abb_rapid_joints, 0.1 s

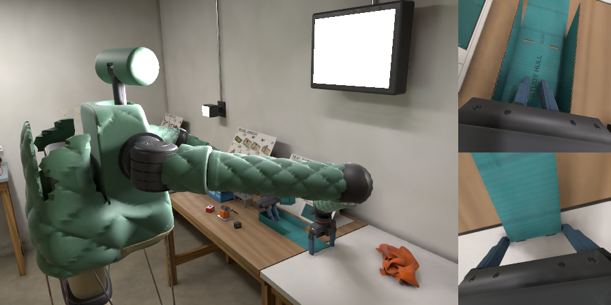R joints 84 37 -116 92 -97 60 -33, 793 -188 12, 0 0 -100, 100 2 0, 110. L joints 73 43 -103 91 -73 41 -56, 788 130 17, 1 -58 -82, -100 -2 -1, 21. Torso joints 845. Base. Camera -206 -1162 832, 48 83 -27, 86 -51 -4
T_ROB_R: MoveAbsJ [84.5,36.5,-116.2,91.8,-96.5,60.3,-32.8], vmax, fine, tool0;
T_ROB_R: g_MoveTo 109.9;
T_ROB_L: MoveAbsJ [72.8,43.1,-102.5,91.0,-73.3,40.8,-56.1], vmax, fine, tool0;
T_ROB_L: g_MoveTo 21.4;
Set_torso [845.3];
Set_base [0.0,0.0,0.0];

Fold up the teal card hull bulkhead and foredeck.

T_ROB_R: MoveAbsJ [84.3,36.5,-116.2,91.7,-96.5,60.2,-32.9], vmax, fine, tool0;
T_ROB_R: g_MoveTo 104.9;
T_ROB_L: MoveAbsJ [72.6,42.9,-102.7,90.8,-73.3,40.9,-56.1], vmax, fine, tool0;
T_ROB_L: g_MoveTo 21.5;
Set_base [0.1,0.0,0.0];
